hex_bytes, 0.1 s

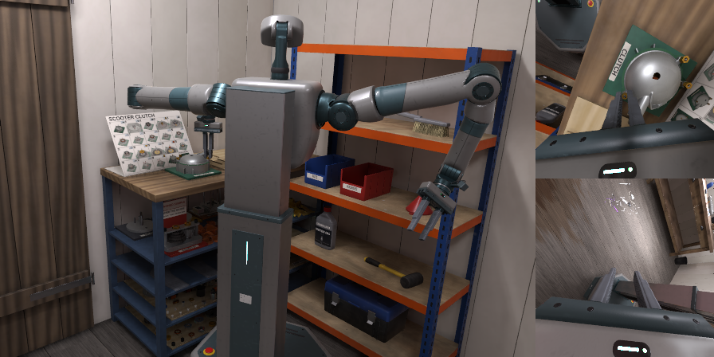R 522 572 1401, -53 71 -48, -80 -60 0, 42. L -270 521 2162, 0 100 -1, -98 0 20, 13. Base. Camera 1470, 1 28 96, 100 -4 0

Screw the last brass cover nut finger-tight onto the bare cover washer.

800800800800800800AAD800800800800800800FFB800800800
